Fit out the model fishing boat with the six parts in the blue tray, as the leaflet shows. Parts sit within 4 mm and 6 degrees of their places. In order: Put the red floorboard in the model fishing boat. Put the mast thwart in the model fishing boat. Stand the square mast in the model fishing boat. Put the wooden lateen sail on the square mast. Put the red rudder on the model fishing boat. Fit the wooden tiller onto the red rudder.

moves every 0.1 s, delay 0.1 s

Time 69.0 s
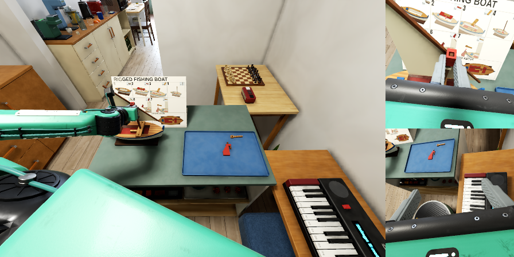C548 R631563264472566570596517522110e637598167 L433610388501544590600505497015e352554303 E523548

L498505501499499499500
L499504500
L499502499
L499501499
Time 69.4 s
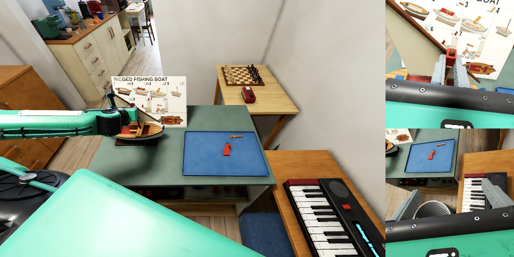C548 R631563264472566570596517522110e637598167 L432612388501546589600503497015e352555304 E523548

hold
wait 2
L499501499500500500510
L499501499500500500509
hold
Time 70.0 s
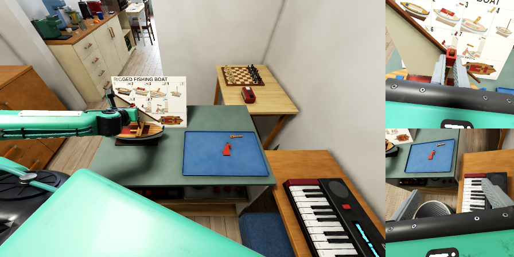C548 R631563265472566570596517522110e636598167 L432612388501545589600503497016e352555304 E523548

hold
hold
L498498498
L496498497
L496498496
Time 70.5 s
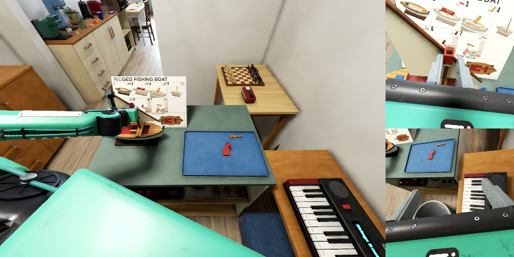C548 R631563264472566570596517522110e637598167 L432613388501545589600503497024e352554304 E523548

L497496492
L498492486
L499489480500501499500e494493485
L500488477e495492484
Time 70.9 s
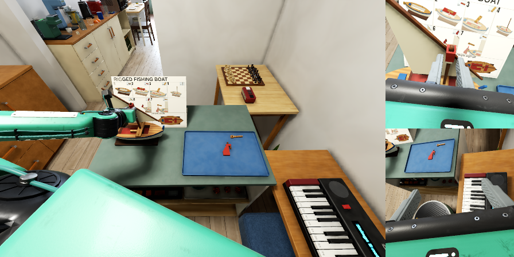C548 R631563264472566570596517522110e637598167 L430611385501545589600503497024e351552301 E523548

L502492481499502496500
L505502490497505492500
L508510499495507488500
L509516505494509486500
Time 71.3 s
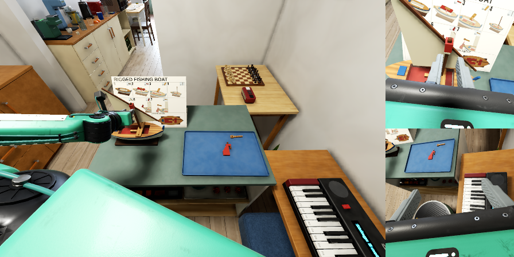C548 R631563265472566570596517522110e637598167 L431609378507547588600497493024e349548295 E523548

L511518504492510485500
L514515497491510485500
L517512490490509486500
L519512487489509487500
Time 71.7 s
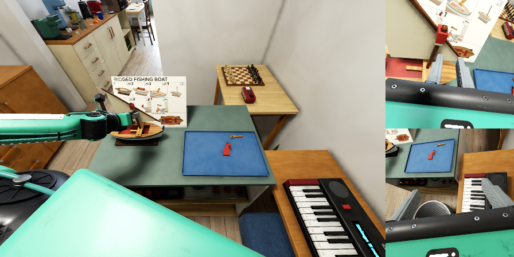C548 R631563265472566570596517522110e637598167 L437616379529553580595475482024e348547293 E523548

L522513487488509487500
L526513486487509488500
L531513484486509489495
L536512480485508490500
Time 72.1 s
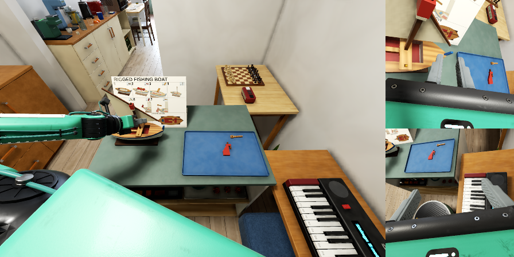C548 R631563265472566570596517522110e637598167 L446621374548559565586455477024e349547294 E523548

L541511477484508492500
L545510475484508493500
L549509474484508495500
L551508473483508496500
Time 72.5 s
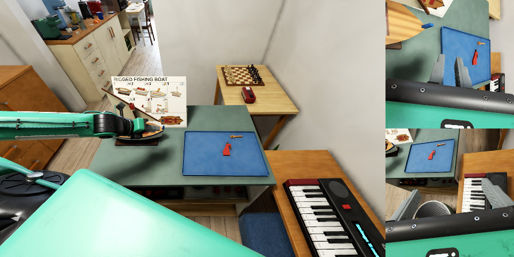C548 R631563265472566570596517522110e637598167 L463626365562565545577440480019e352553303 E523548

L552506472483508497500
L551504471483507499500
L550502467483507501500
L547500464483507502500
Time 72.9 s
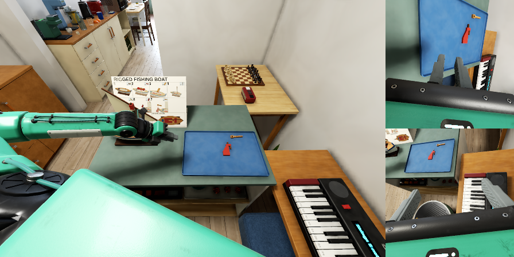C548 R631563264472566570596517522110e637598167 L487629351568571518573433489019e363573320 E523548

L543499462483506503500e535530535
L539499461483506505500
L537501468484506508500
L536505480484506509500
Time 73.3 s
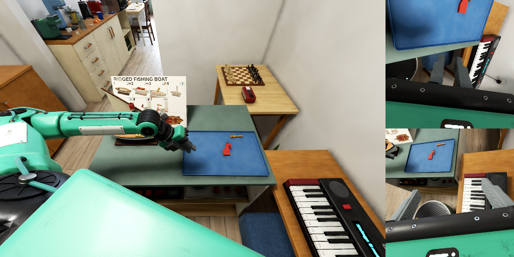C548 R631562264472566570596517522110e637598167 L504629335563577493577436498019e380585334 E523548

L536511497485506511500
L538515512487505513500
L539517524489505514500
L538518530491505514500
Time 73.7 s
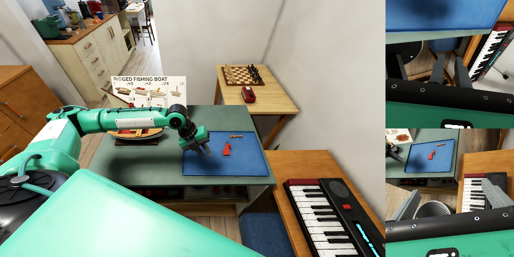C548 R631562264472566570596517522110e637598167 L518633334550583475586449503019e398592344 E523548

L534518534493504514500e564500523
L531518537495503515500
L529518540498503515500
L527519541500503515500
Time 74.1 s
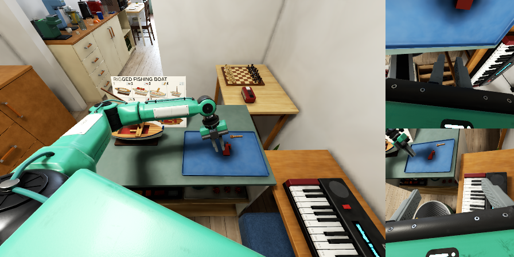C548 R631563264472566570596517522110e636598167 L534642348530588462595469502019e426593354 E523548

L524520543502502514500
L522520544504502513500
L518521541505501511500
L513520535506501509500
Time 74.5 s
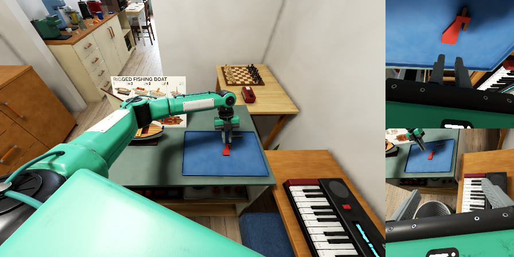C548 R631563264472566570596517522110e636598167 L545650365509592462599489498019e452591355 E523548

L507519526506501506500
L503515515504500503500
L500511507503500502500
L499505503
